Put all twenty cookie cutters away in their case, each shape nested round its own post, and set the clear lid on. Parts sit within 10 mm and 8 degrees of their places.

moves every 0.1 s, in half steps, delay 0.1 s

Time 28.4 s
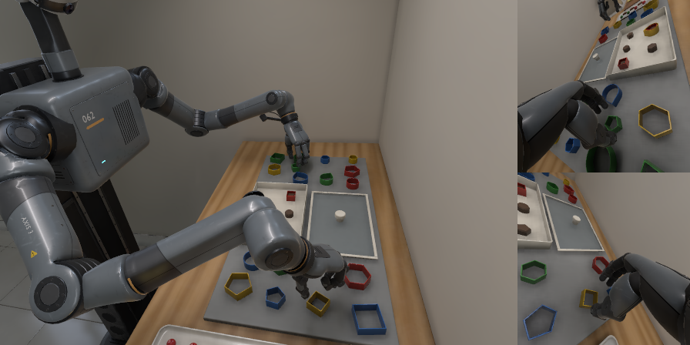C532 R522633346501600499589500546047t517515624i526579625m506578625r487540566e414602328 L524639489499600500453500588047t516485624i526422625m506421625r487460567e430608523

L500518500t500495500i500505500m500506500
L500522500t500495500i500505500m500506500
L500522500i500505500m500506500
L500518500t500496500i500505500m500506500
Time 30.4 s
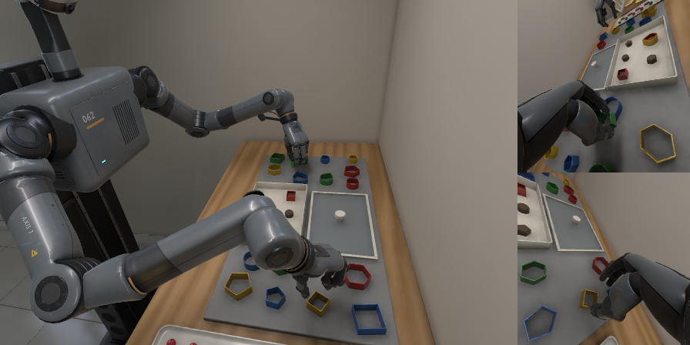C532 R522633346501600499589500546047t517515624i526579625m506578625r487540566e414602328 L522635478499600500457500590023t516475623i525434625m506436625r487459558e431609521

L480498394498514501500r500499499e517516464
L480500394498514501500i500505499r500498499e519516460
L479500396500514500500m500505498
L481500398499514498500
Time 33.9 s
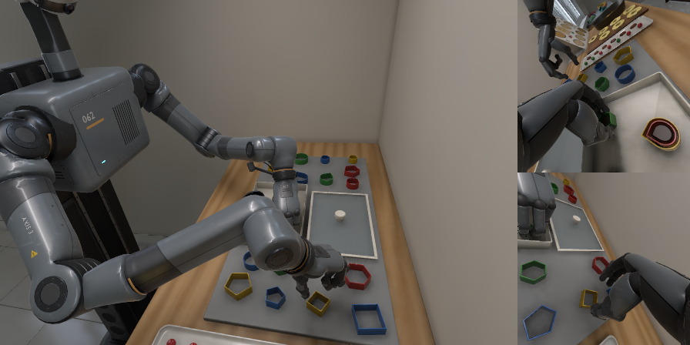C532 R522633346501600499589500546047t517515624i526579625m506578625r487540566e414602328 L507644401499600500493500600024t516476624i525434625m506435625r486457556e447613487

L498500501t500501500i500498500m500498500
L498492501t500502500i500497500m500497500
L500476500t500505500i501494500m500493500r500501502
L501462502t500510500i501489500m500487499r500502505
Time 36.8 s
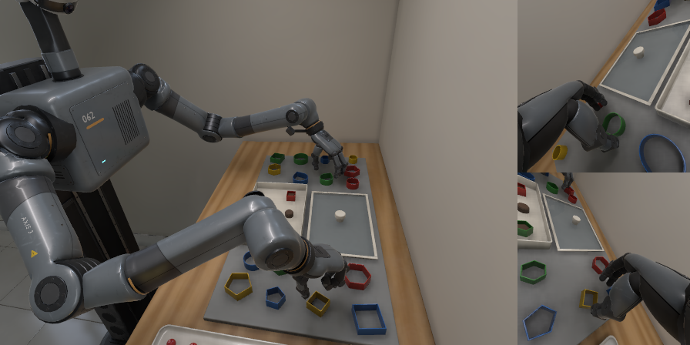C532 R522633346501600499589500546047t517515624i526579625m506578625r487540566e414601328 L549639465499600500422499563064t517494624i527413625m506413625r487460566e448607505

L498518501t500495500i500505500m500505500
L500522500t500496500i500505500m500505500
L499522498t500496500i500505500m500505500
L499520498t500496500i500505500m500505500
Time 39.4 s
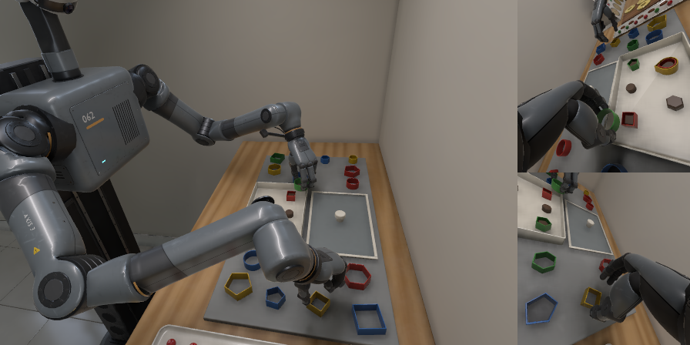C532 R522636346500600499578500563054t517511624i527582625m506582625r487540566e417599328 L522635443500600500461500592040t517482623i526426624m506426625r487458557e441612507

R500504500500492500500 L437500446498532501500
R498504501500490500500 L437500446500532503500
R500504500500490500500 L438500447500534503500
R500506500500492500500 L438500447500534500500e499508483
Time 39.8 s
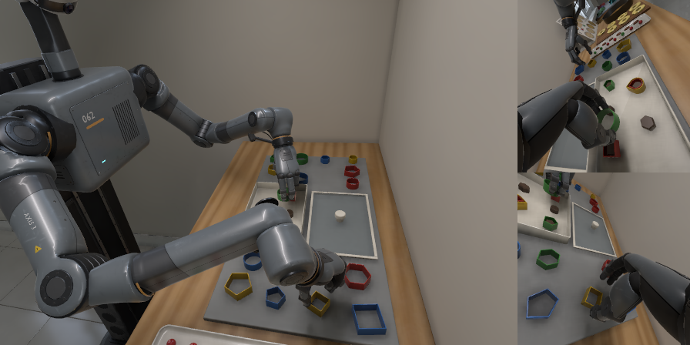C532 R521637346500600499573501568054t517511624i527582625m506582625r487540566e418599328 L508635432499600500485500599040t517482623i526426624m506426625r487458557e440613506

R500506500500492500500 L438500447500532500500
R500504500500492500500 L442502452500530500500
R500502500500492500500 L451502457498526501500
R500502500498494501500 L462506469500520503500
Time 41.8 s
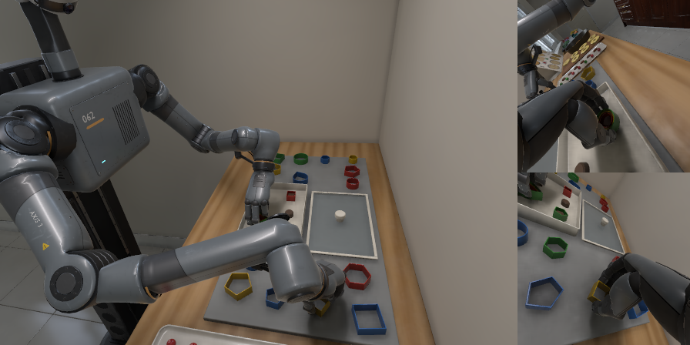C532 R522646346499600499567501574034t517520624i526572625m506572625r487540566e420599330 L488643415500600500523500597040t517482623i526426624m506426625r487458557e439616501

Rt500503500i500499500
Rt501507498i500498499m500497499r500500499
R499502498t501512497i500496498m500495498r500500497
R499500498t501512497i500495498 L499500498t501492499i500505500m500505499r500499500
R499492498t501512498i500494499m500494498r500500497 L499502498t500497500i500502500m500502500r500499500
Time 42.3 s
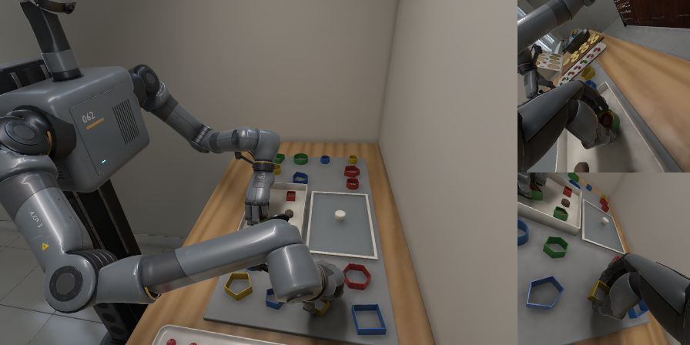C532 R522646346499600499567501574032t517522623i526571624m506571624r487540564e420599330 L488643415500600500523500597040t517482623i526426624m506426625r487458557e439616501

R500480500r500500497 L500504500t500501500i500499500m500499500r500501500
R501466502r500500497 L500504500t500501500m500499500r500501500
R501456504r500500497 L500504500t500501500i500498500m500498500
R498462514 L498500501t500502500i500497500m500497500
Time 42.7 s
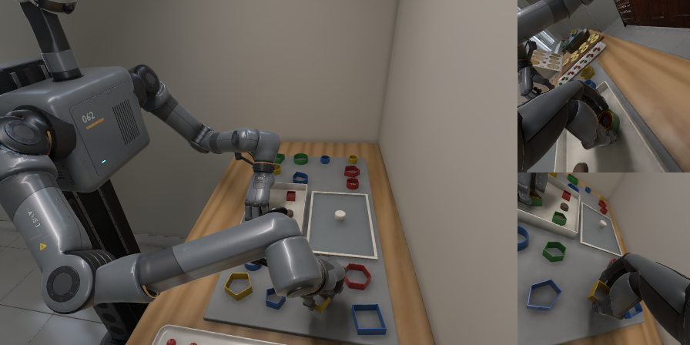C532 R522640346499600499568501574032t517522623i526571624m506570624r487540561e420598329 L488644415500600500523500597043t517485623i526425625m506425625r487458557e439616501

R498474527500496500500r500501497 L498490501t500504500i500496500m500496500
R497486548500492500500 L501474502t500502500m500496500r500500502
R495494568500488500500 L502464503i500498500r500501505
R494498576500488500500r500501499 L510464513500496500500r500502506
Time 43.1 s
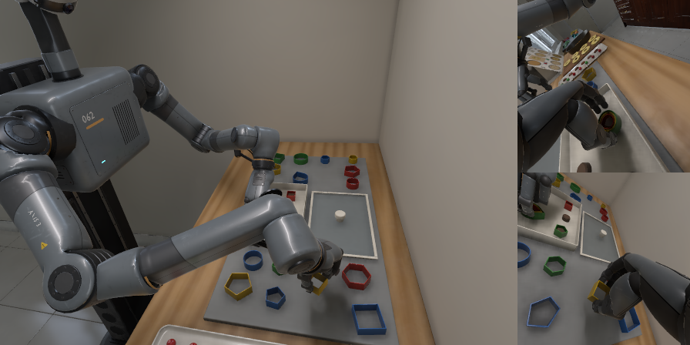C532 R521636354499600499564501576032t517522623i526571624m506570624r487541558e421598330 L488641415500600500523500597050t517487623i526421625m506420625r487458558e439615501

R495500578500488500500 L521468527500488500500i500499500r500501506
R494500576500488500500 L539482553500478500500r500500505e492498519
R494500576500488500500 L554494575498472501500e485500527
R495498578502488499500 L560498583498468501500
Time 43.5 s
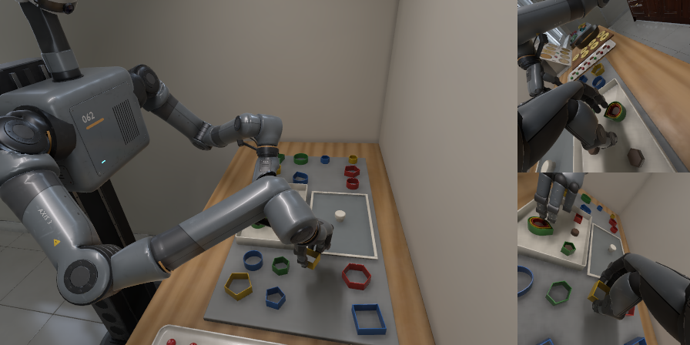C532 R520635370499600499557501582032t517522623i526571624m506570624r487542557e423600334 L495635424500600500511500599050t517487623i527420625m506420625r487460565e440614503

R494500576500488500500 L562498581500468500500
R494500576500488500500 L560500580502468499500
R493500575500488500500 L560500580502468499500
R493500575500488500500 L562500578500468500500
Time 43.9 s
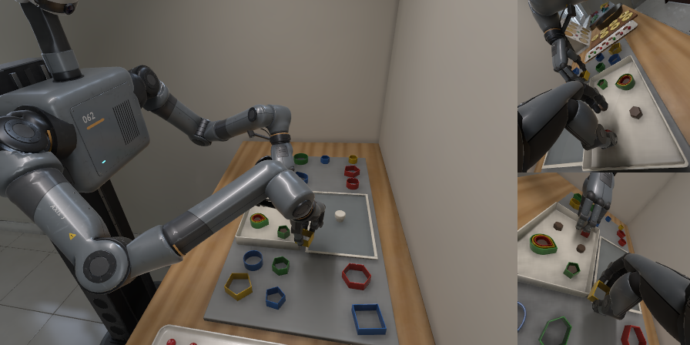C532 R519635388500600499549501587032t517522623i526571624m506570624r487542557e426601340 L509635442499600499487501599050t517487623i527420625m506420625r487459566e437613510

R494500573502488499500 L562500578500468500500
R495500575502488499500 L562500581502466499500
R494500573500488500500 L560498583502468499500
R494500576500488500500 L559498581500468500500
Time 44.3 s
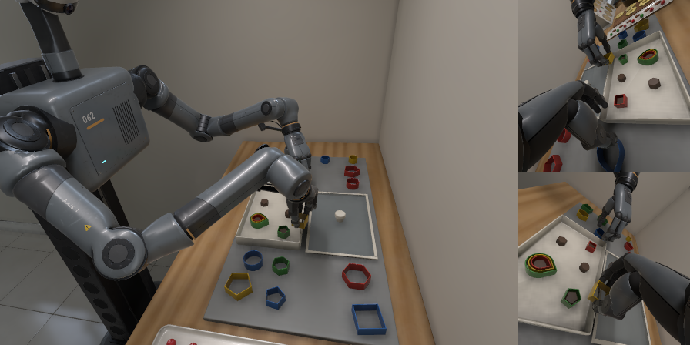C532 R518636404500600499541501591032t517522623i526571624m506570624r487542557e430601347 L523635459499600499462500593050t517487623i527420625m506420625r487459566e437611514

R494500576500488500500 L560500580500468500500
R494500576500488500500 L562500581502466499500e516488500
R494498576500488500500 L560498580502468499500
R493500575500488500500e525478531 L559498578502468499500
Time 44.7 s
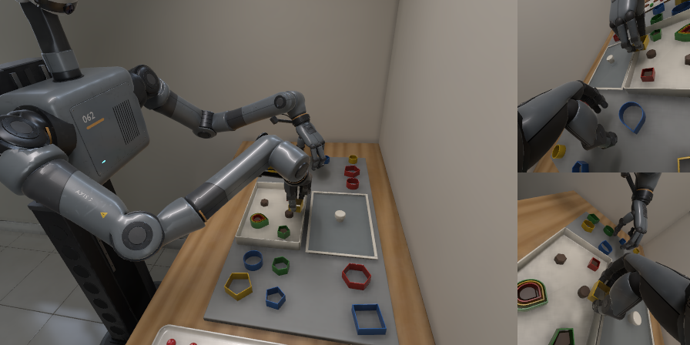C532 R517636421500600499532501595032t517522623i526571624m506570624r487542557e435599355 L536635477499600499441500580050t517487623i527420625m506420625r487459566e440608515

R494500573502488499500e532466521 L560498580502468499500
R495500568502490499500e530464519 L555502573502470499500
R496502559500492500500 L548504564502474499500
R495504545500492500500 L536506548502480499500
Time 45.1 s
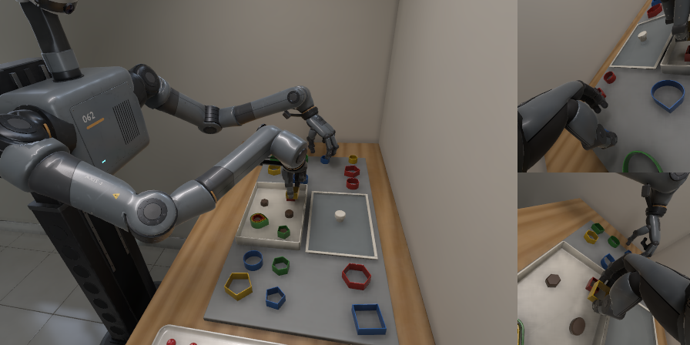C532 R517636437500600499524501597032t517522623i526571624m506570624r487542557e441593361 L549635494499600499424500565050t517487623i527420625m506420625r487459566e446603515

R498506530 L525510531502486499500
R498508514502498499500 L512512516
R498508504 L505508503
L500506497500500500500
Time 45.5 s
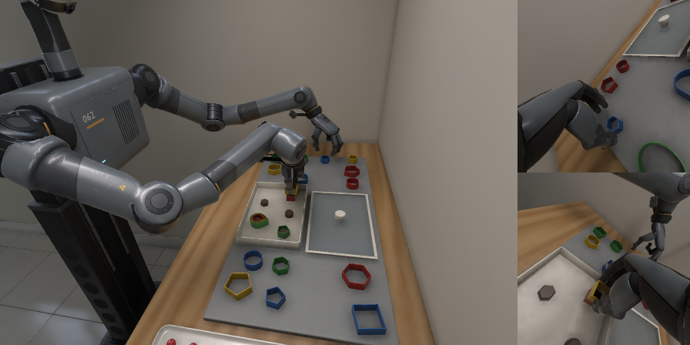C532 R516637443500600499521501598032t517522623i526571624m506570624r487542557e443591366 L554638500499600500418499558050t517487623i527420625m506420625r487459566e449601515

R500502500t500511498r500501499 L500504497
L498502501
hold
hold
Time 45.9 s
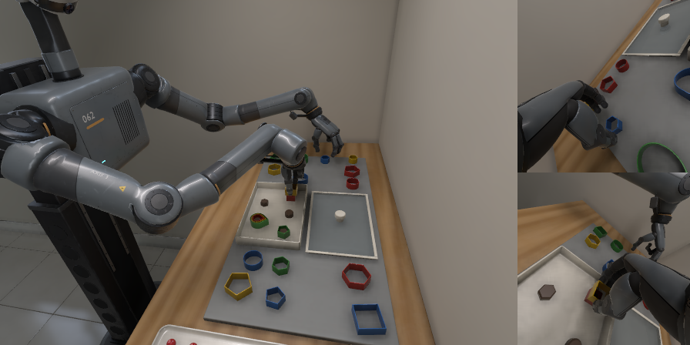C532 R516638443501600499521501598032t516522623i526570624m506570624r486543556e443592367 L554639500499600500418499558050t517487623i527420625m506420625r487459566e449601514

hold
R498502501 L500506500t500495500i500505500m500505500
R498506501498500501500 L498512501
R500514503 L498518501t500495500i500505500m500506500
R501520502 L500522500t500496500i500505500m500506500
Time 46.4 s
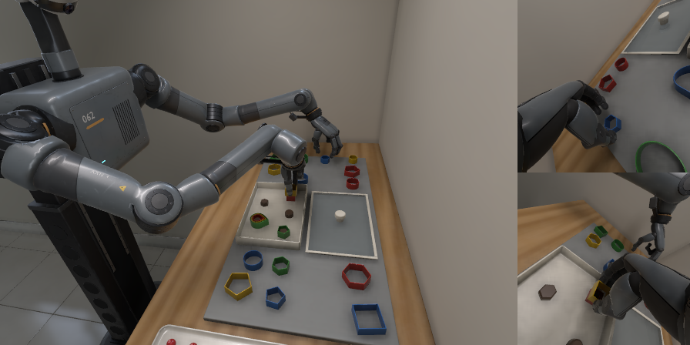C532 R516639443500600499521501598032t516522623i526570624m506570624r486543556e443592367 L554640500499600500418499558042t517483623i526424625m506424625r487459566e449601514

R500522500 L500524500t500496500i500505500m500506500
R499518498 L500522500t500496500i500505500m500506500
R499512498 L499514498t500496500i500505500m500506500
R500506500 L499506498t500496500i500505500m500506500
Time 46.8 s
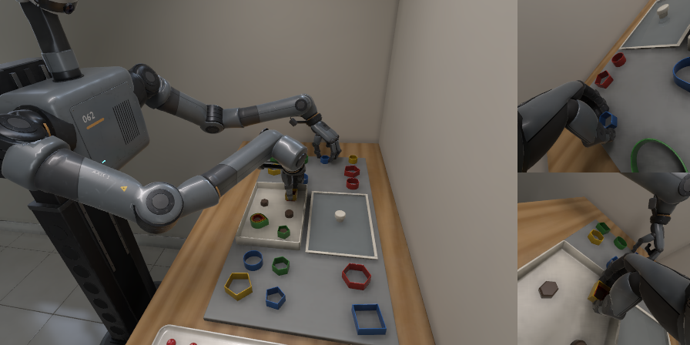C532 R516643443500600498521502598032t516522623i526570624m506570624r486543556e442593368 L554645500499600499418499558031t517479624i526430625m506432625r487459566e448602514

Lt500496500i500505500m500506500
Lt500499500i500501500m500502499
Lt500495499i500502499m500503498
Lt501490498i500503499m500504498r500500497
R500500500t501508499i500496500m500495499 L500498500t501487497i500505499m500506498
R500502500t500503500i500499500m500498500 L500490500r500500497
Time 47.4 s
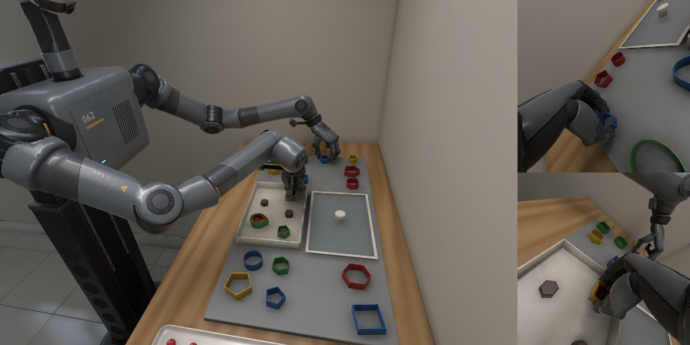C532 R516644443500600499521501598032t516522623i526570624m506570624r486543556e442593368 L554646500499600500418499558027t517477624i525433624m506434625r487459566e448602513

R500504500t500499500i500501500m500501500 L500478500i500506499m500507498r500500497
R498506501t500499500m500502500 L500464500
Rt500499500i500502500m500503500 L499456498r500500497
R498500501t500498500i500503500m500504500 L490462490500504500500
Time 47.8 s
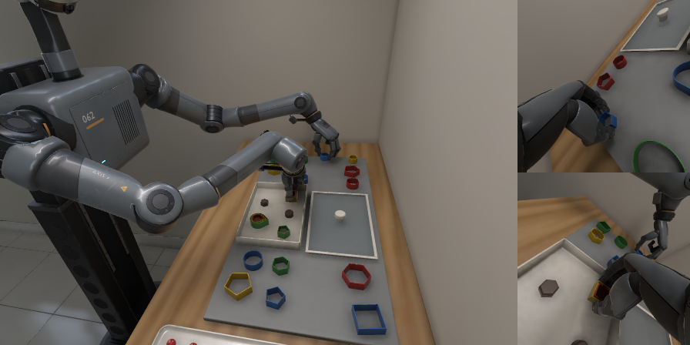C532 R516644443500600499521501598035t516520624i526571625m506570624r486543556e442593368 L554641500499600500418499558026t517476623i525433625m506435625r487459562e448601514

R498490501t500496500i501505500m500507500r500499502 L478474479500508500500r500499497
R498472501i500505500m500508500r500499505 L459486458500512500500
R499454498m500509501r500499505 L443494441500516500500
R496452485500504500500t501499500m500504501r500499505 L437500433498520501500r500499498
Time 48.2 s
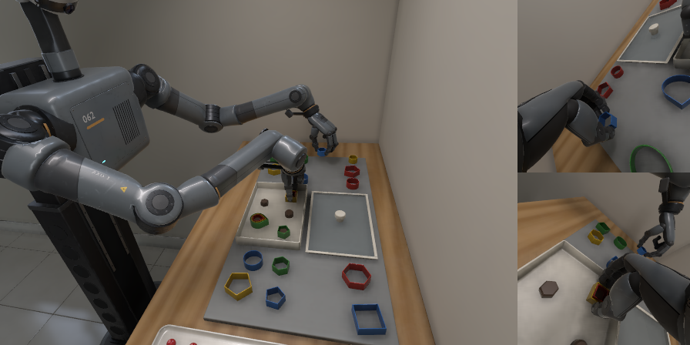C532 R516642443500600499521501598043t516516624i526576625m506576624r487542558e442593368 L549635495499600500422499562026t517476623i525434625m506435625r487459558e445603516

R493462465500510500500m500499500r500499505e497496454 L438500432498520501500
R489480435500520500500r500499505e481510428 L439500429500522500500
R486492412500528500500 L439502429500522500500
R483498404501530502500 L436502428498520501500
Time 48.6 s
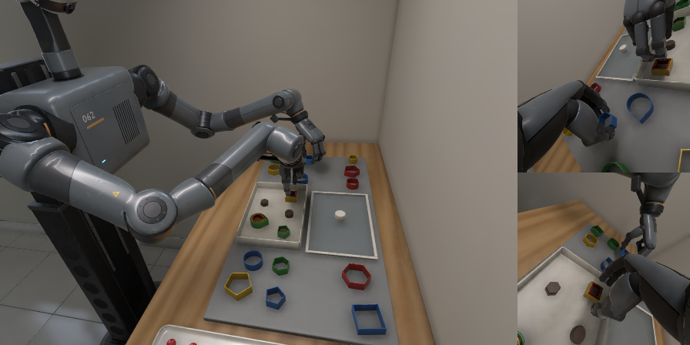C532 R515633436501600499529501596046t517516624i526578625m506579625r487541565e441593358 L535635481500600500432500573025t517476623i525434625m506435625r486458556e437609517

R482500402501530502500 L435500431500520503500
R483500404500530500500 L437500433500520503500
R484500406500530500500 L438500434498520501500
R484500406498530501500 L438502434498520501500
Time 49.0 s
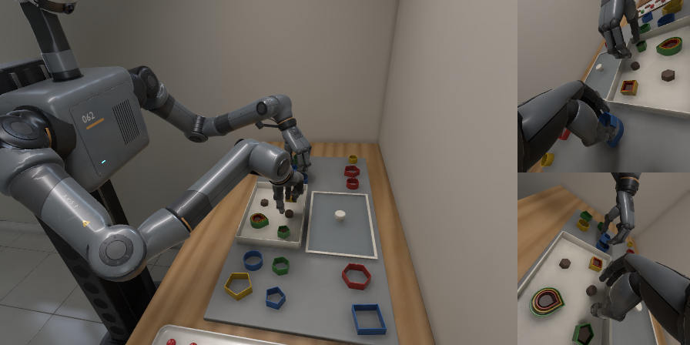C532 R511633414501600499550500586045t517516624i526578625m506578624r487540566e429599341 L521635465500600500444500583025t517476623i525434625m506435625r486458556e431612516

R484500406498530501500 L438500434500520500500
R484500406500530500500 L438500434500520500500
R482500407500530500500 L438500434498520501500e486514486
R483500404498530501500 L443504438498518501500e489514483
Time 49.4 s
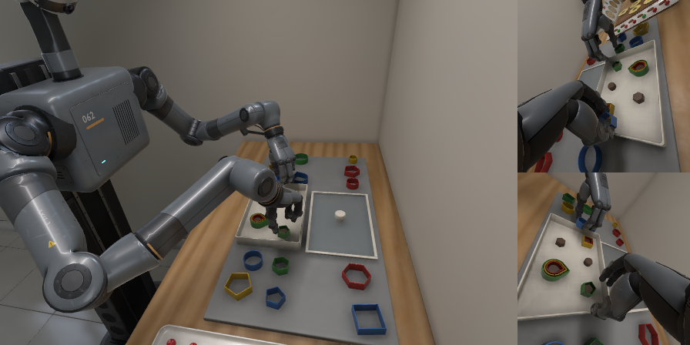C532 R507633393501600499569500572045t517516624i526578625m506578624r487540566e416601329 L507635451500600500458500591025t517476623i525434625m506435625r486458556e427615516

R484500406498530501500 L451508447501516502500e490510487
R485500413500528500500 L463512460500512500500e493508491
R487500426500524500500 L476514473498508501500
R491500443500518500500 L487516487
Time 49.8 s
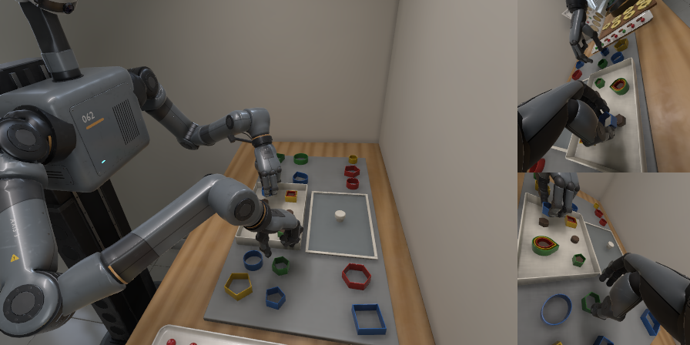C532 R503633372500600499584500555045t517516624i526578625m506578624r487540566e404601321 L496636439500600500469500595025t517476623i525434625m506435625r486458556e424618513

R496498462500512500500 L495516497
R498500481 L499512498
R498500494498502501500 L500506500
R499500498
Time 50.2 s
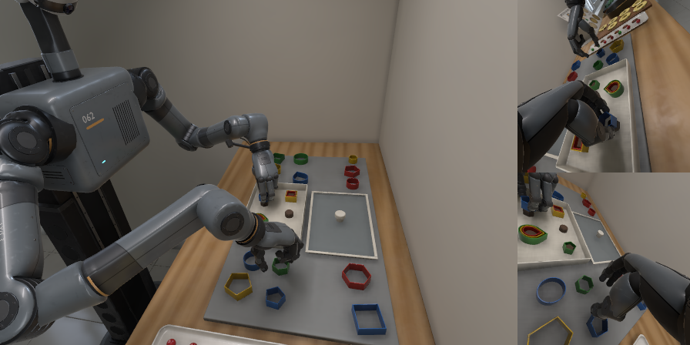C532 R501633363500600500589500546045t517516624i526578625m506578624r487540566e399600318 L494639437499600500470500595025t517476623i525434625m506435625r486458556e423618512

R500500500
L500500500
hold
R499500498
hold
L500502500499496498500
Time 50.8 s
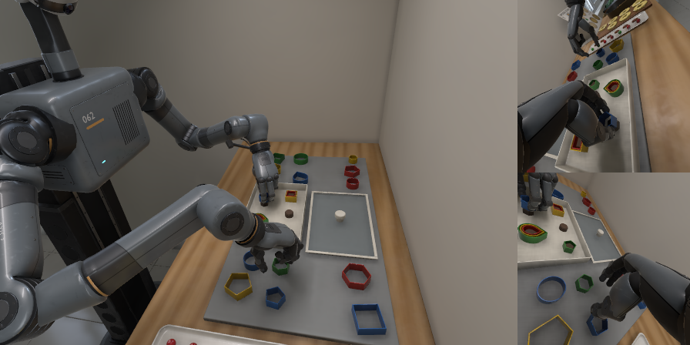C532 R501633363500600499589501546045t517516624i526578625m506578624r487540566e399600318 L494640437499600500470500595025t517476623i525434625m506435625r486458556e423618512

L500508500
L497514500
R501500502 L500514500
L501512502
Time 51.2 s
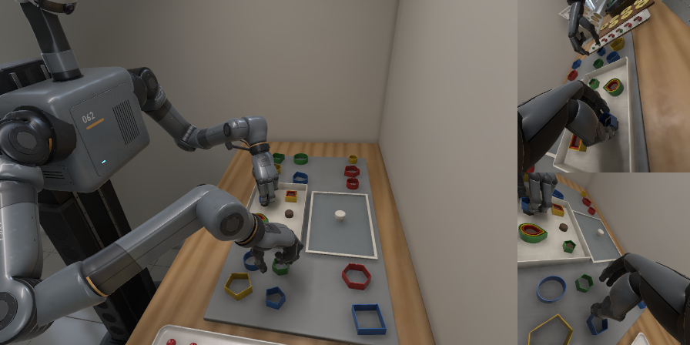C532 R501633363500600499589500546045t517516624i526578625m506578624r487540566e399600318 L494642437499600499469501595025t517476623i525434625m506435625r486458556e421619512

L501508502
hold
hold
hold
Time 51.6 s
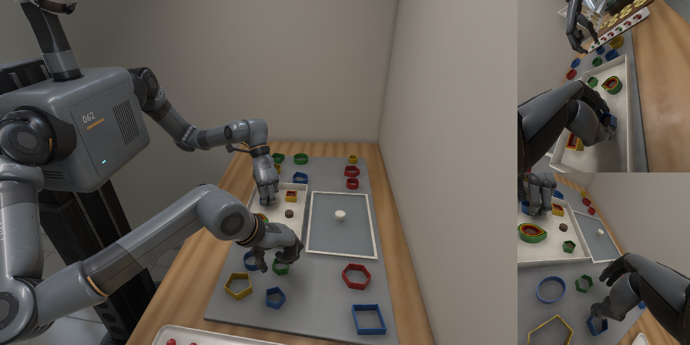C532 R501633363500600499589500546045t517516624i526578625m506578624r487540566e399600318 L494643437500600499469501595025t517476623i525434625m506435625r486458556e421619512

L500502500t500494499i500503499m500504499
L500504500t499500500i500501500m500501500
L500506500t500501500i500499500m500499500
Lt500501500i500498500m500498500
L498498501t501501500i500497500m500497500
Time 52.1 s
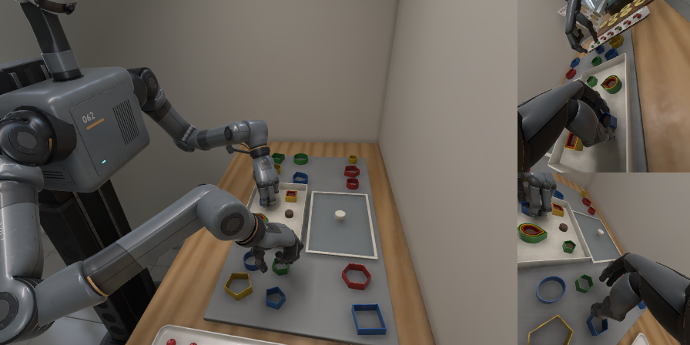C532 R501633363500600499589500546045t517516624i526578625m506578624r487540566e399600318 L494644437499600499468501595029t516478624i525433625m506434625r486458556e421619512

L498492501t500502500i500497500m500497500
L500476500t500508500i501491500m500490499r500501504
L503464500t500509500i501489500m500488499r500502506
L512462509500496500500t500505500i501492500r500502507
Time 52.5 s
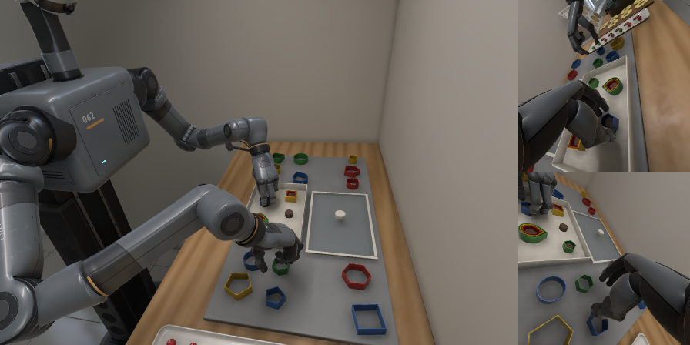C532 R501633363500600499589500546045t517516624i526578625m506578624r487540566e399600318 L494641437500600499468501595040t517483624i526426625m506426625r487458559e421619513

L528468519500490500500m500496500r500501506
L551482536500482500500r500500504
L571494551501474502500
L580498556500470500500r500500501
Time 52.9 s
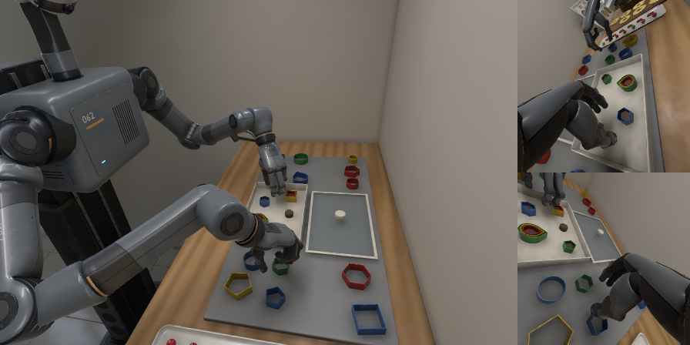C532 R501633363500600499589500546045t517516624i526578625m506578624r487540566e399600318 L502635443499600499459500591050t517486624i527420625m506420625r487460566e425617513

L581498558500472500500r500500501
L579498558500472500500
L580498556502470499500
L580500556502470499500e531490488
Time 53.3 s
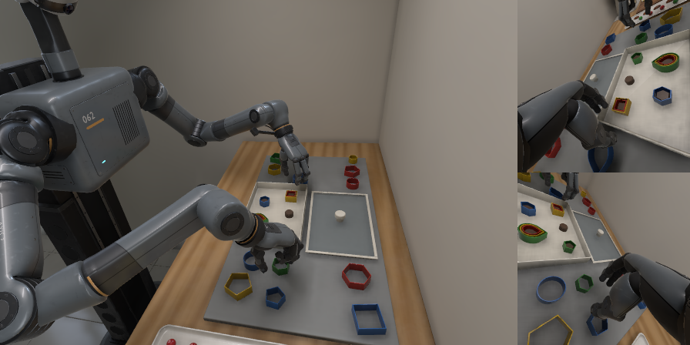C532 R501633363500600499589500546045t517516624i526578625m506578624r487540566e399600318 L520635456498600499440500580050t517486624i527420625m506420625r487460567e432615513

L580500556502472499500
L580500556500472497500
L581498558500470497500
L579500558500472500500
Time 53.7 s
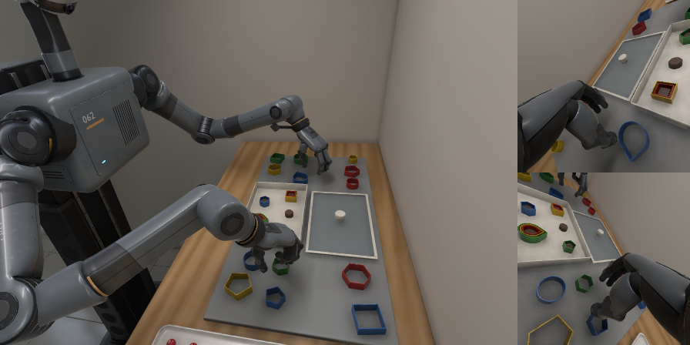C532 R501633363500600499589500546045t517516624i526578625m506578624r487540566e399600318 L539635468499600499424500565050t517486624i527420625m506420625r487460567e439611510

L579500558502472499500
L580500556502470499500
L580498556502470499500
L580498556500472497500
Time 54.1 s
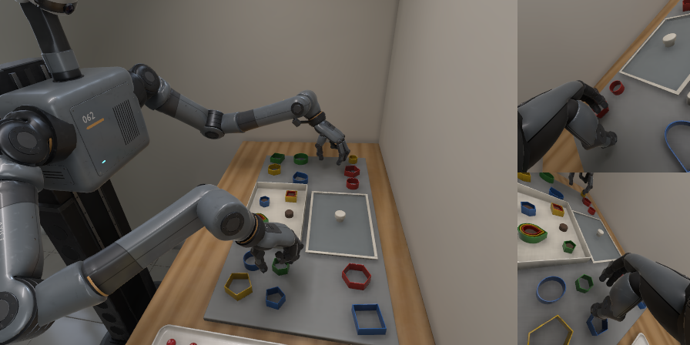C532 R501633363500600499589500546045t517516624i526578625m506578624r487540566e399600318 L557635480498600499411499546050t517486624i527420625m506420625r487460567e450605507

L580498556502472496500
L574502551503474498500
L564504546502476499500
L547506534502482499500
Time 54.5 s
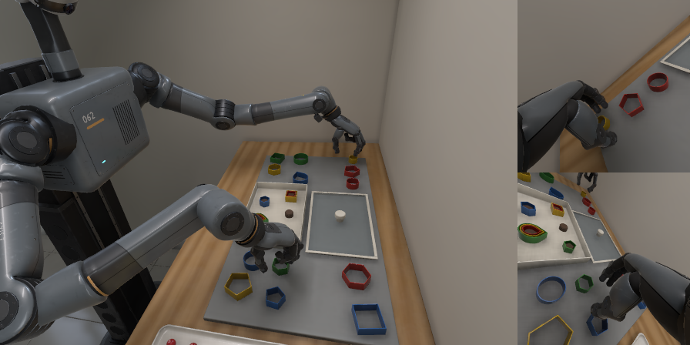C532 R501633363500600499589500546045t517516624i526578625m506578624r487540566e399600318 L573636492498600499404499527050t517486624i527420625m506420625r487460567e461594501

L532510521502488499500
L519512511
L507510505503498498500
L501506502
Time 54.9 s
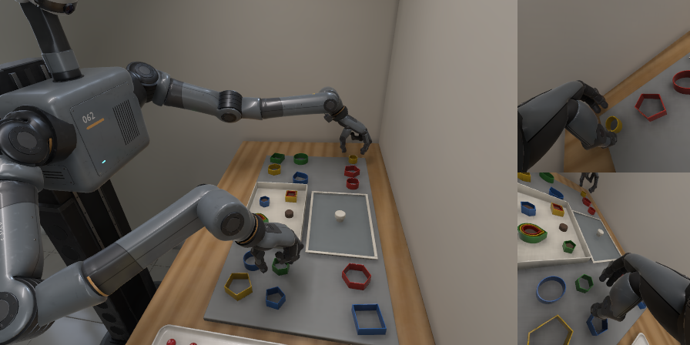C532 R501633363500600499589501546045t517516624i526578625m506578624r487540566e399600318 L580638496498600499402499520050t517486624i527420625m506420625r487460567e469585496

L500504500
L500502500
hold
hold
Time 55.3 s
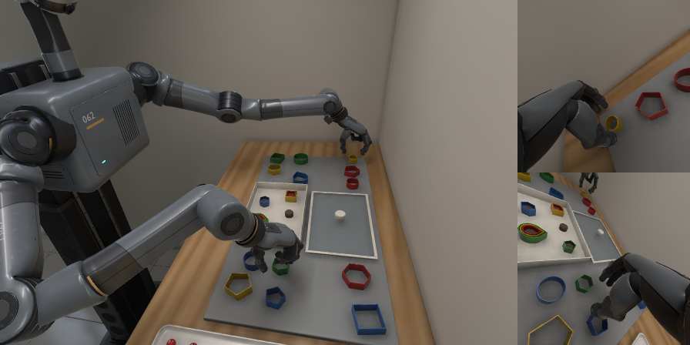C532 R501633363500600499589501546045t517516624i526578625m506578624r487540566e399600318 L580639496499600500402499519050t517486624i527420625m506420625r487460567e468585496

hold
L501506502499500498500t500495500i500505500m500505500
L501512502
L500518500t500495500i499505500m500505500
L500524500t500496500i499506500m500505500
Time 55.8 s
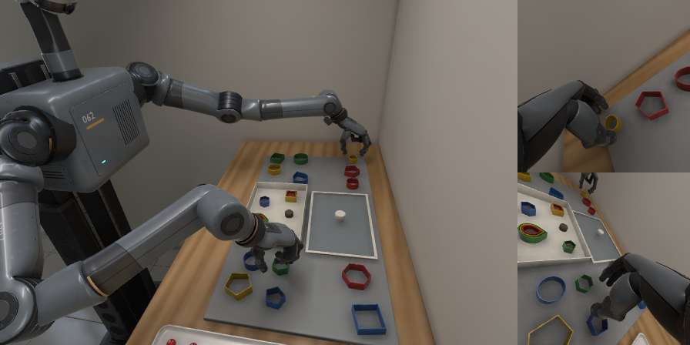C532 R501633363500600499589500546045t517516624i526578625m506578624r487540566e399600318 L580640497500600500402500519043t517483624i526424625m506423625r487460567e468586495

L500524500t500496500i499506500m500505500
L500522500t500496500i499506500m500505500
L502514499t500496500i499506500m500505500
L500506500t500496500i499506500m500505500
